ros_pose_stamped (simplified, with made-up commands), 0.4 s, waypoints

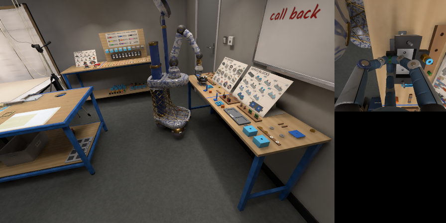R 347 24 801, -2 5 -100, 99 -14 -3, 4, tips 0 -12 146, 10 4 146, -7 4 146. Base. Camera 429 -1674 1392, -25 81 -53, 97 24 -9
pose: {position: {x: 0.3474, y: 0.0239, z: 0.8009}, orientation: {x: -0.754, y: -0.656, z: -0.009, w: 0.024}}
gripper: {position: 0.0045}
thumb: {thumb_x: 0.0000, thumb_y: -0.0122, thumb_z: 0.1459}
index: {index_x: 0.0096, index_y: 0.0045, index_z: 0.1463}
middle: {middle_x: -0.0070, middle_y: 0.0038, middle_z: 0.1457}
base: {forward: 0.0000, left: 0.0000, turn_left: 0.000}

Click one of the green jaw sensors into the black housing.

gripper: {position: 0.0103}
thumb: {thumb_x: 0.0000, thumb_y: -0.0155, thumb_z: 0.1463}
index: {index_x: 0.0116, index_y: 0.0054, index_z: 0.1465}
middle: {middle_x: -0.0097, middle_y: 0.0051, middle_z: 0.1461}
base: {forward: -0.0001, left: 0.0002, turn_left: 0.000}
